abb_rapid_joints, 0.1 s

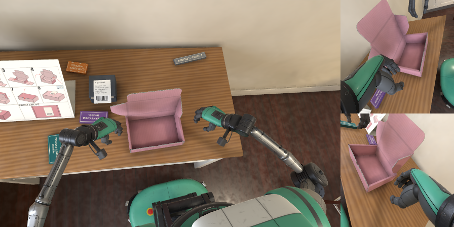R joints 20 49 -28 128 50 -68 20, 416 -119 159, -3 14 -99, 85 52 5, 32, tips 15 23 124, 21 70 126, 4 70 125, -13 71 122, -28 73 110. L joints 42 72 -46 107 100 -59 -26, 434 245 157, -16 -11 -98, -62 78 2, 31, tips 15 -24 124, 21 -70 126, 4 -70 125, -12 -70 122, -28 -72 109. Torso joints 302. Base. Camera 203 191 1105, 28 -19 -94, -23 -97 13
T_ROB_R: MoveAbsJ [20.1,49.2,-27.7,128.2,49.6,-68.4,19.6], vmax, fine, tool0;
T_ROB_R: g_MoveTo 32.3;
T_ROB_R: Set_thumb [15.4,23.2,124.2];
T_ROB_R: Set_index [20.9,70.4,125.6];
T_ROB_R: Set_middle [4.0,70.5,125.2];
T_ROB_R: Set_ring [-12.9,71.1,121.6];
T_ROB_R: Set_little [-28.0,73.1,109.7];
T_ROB_L: MoveAbsJ [41.8,72.3,-46.4,106.9,100.3,-58.5,-26.3], vmax, fine, tool0;
T_ROB_L: g_MoveTo 31.2;
T_ROB_L: Set_thumb [15.2,-23.9,124.2];
T_ROB_L: Set_index [21.0,-70.4,125.6];
T_ROB_L: Set_middle [4.1,-70.0,125.5];
T_ROB_L: Set_ring [-12.3,-70.5,121.9];
T_ROB_L: Set_little [-28.0,-72.5,109.3];
Set_torso [301.7];
Set_base [0.0,0.0,0.0];

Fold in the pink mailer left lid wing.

T_ROB_R: MoveAbsJ [22.5,48.2,-32.6,131.7,44.3,-72.7,18.6], vmax, fine, tool0;
T_ROB_R: g_MoveTo 32.0;
T_ROB_R: Set_thumb [15.2,22.6,124.2];
T_ROB_R: Set_index [20.9,70.3,125.6];
T_ROB_R: Set_middle [3.8,71.1,125.3];
T_ROB_R: Set_ring [-12.9,71.7,121.6];
T_ROB_R: Set_little [-27.9,73.4,109.7];
T_ROB_L: MoveAbsJ [41.4,72.8,-45.4,102.5,104.5,-60.2,-26.6], vmax, fine, tool0;
T_ROB_L: g_MoveTo 31.6;
T_ROB_L: Set_thumb [14.9,-24.1,123.9];
T_ROB_L: Set_middle [4.0,-69.9,125.5];
T_ROB_L: Set_ring [-12.3,-70.2,121.8];
T_ROB_L: Set_little [-27.9,-72.4,109.3];
Set_base [-0.1,0.0,0.0];
